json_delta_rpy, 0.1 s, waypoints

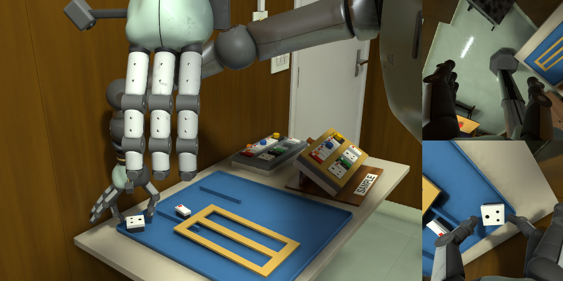R 652 -271 47, -1 0 -100, 94 33 -1, 53, tips 0 -36 145, 23 102 129, 0 34 147, -23 102 129. L 418 247 457, 0 0 -100, 0 -100 0, 126, tips 0 76 145, 23 -74 147, 0 -74 147, -23 -74 147. Base. Camera 333 641 598, 12 -93 -35, -99 -12 -2

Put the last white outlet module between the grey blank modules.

{"right": {"position": {"x": 1.1, "y": 0.1, "z": -11.3}, "rotation": {"roll": 0.0, "pitch": -0.4, "yaw": 0.3}, "grip": 0.41, "thumb": {"thumb_x": 0.0, "thumb_y": 0.1, "thumb_z": -0.1}, "index": {"index_x": 0.0, "index_y": -0.8, "index_z": 1.0}, "middle": {"middle_x": 0.0, "middle_y": -0.1, "middle_z": 0.4}, "ring": {"ring_x": 0.0, "ring_y": -1.2, "ring_z": 1.1}}, "left": {"position": {"x": -0.8, "y": -0.7, "z": 0.3}}, "base": {"forward": 0.2, "left": 0.2, "turn_left": 0.0}}
